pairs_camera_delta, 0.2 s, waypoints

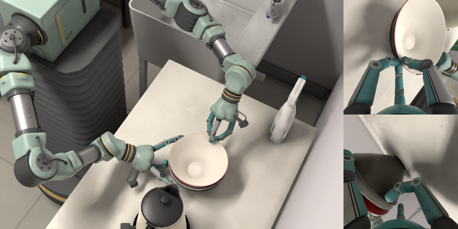R 6 179 1634, 89 33 33, -12 -52 85, 137, tips 0 -104 134, -18 -10 100, -90 52 134. L 135 78 1609, -32 85 43, -40 29 -87, 4, tips 0 9 145, 6 -9 144, -5 -9 143. Camera 2365, 3 -53 -85

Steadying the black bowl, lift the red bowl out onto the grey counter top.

R: position x=-1 y=+0 z=+0 grip=-10 thumb thumb_x=+0 thumb_y=+9 thumb_z=+6 index index_x=+0 index_y=+0 index_z=+0 middle middle_x=+6 middle_y=-3 middle_z=+4 | L: position x=-1 y=+0 z=-1 rotation rx=-0.1 ry=+0.0 rz=+0.1 grip=+23 thumb thumb_x=+0 thumb_y=-26 thumb_z=-19 index index_x=-25 index_y=+23 index_z=-26 middle middle_x=+24 middle_y=+21 middle_z=-24
